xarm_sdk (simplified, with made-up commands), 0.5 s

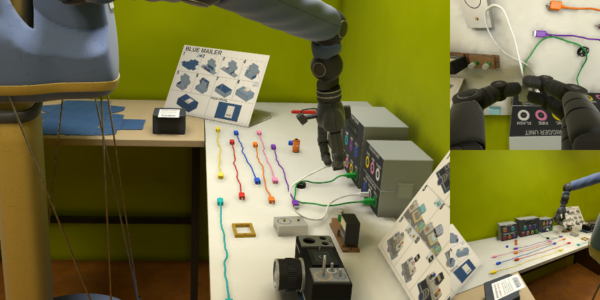R 694 -514 134, 18 4 -98, 15 99 6, 5, tips 0 -18 160, 15 6 160, -15 15 161. Base. Camera 93 -1874 640, 21 93 -31, 98 -21 3
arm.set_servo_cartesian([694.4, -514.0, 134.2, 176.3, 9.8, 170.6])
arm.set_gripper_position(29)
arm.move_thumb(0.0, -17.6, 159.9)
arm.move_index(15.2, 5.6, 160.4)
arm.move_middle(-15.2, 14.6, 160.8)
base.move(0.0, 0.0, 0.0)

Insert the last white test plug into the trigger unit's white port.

arm.set_servo_cartesian([753.8, -517.6, 106.1, 175.9, 8.0, 170.3])
arm.set_gripper_position(0)
arm.move_thumb(0.0, -1.6, 149.8)
arm.move_index(15.2, -6.5, 153.4)
arm.move_middle(-15.2, 1.6, 153.7)
base.move(0.0, 0.0, 0.1)
